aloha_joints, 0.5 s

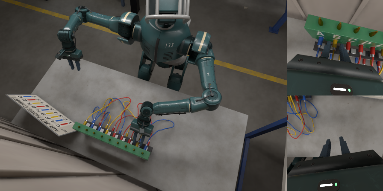R joints 120 97 -97 119 -86 94 13, 361 -432 1033, 32 6 -95, 17 -99 0, 28. L joints 96 24 -101 92 -128 68 77, 619 74 962, 69 0 -73, -2 -100 -2, 29. Torso joints 352. Base. Camera 742 191 1935, -36 -18 -91, -37 93 -3
[1.679, 0.422, -1.759, 1.601, -2.227, 1.188, 1.345, 0.26, 2.102, 1.701, -1.693, 2.085, -1.498, 1.634, 0.230, 0.26, 0.352, 0.000, 0.000, 0.000]

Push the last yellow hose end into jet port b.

[1.786, 0.717, -1.706, 1.953, -2.072, 1.291, 1.278, 0.26, 2.103, 1.700, -1.692, 2.085, -1.497, 1.635, 0.230, 0.26, 0.352, 0.000, 0.000, 0.000]
